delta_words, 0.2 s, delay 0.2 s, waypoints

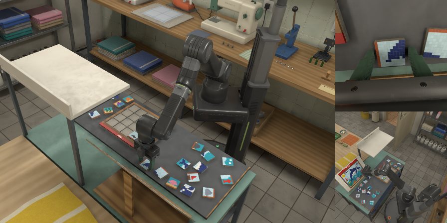R -31 1050 916, 0 100 1, 76 0 -65, 56. Base. Camera 1081, 4 63 77, 100 -6 0

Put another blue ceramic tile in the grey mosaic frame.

R right 0 close 49 B499500500
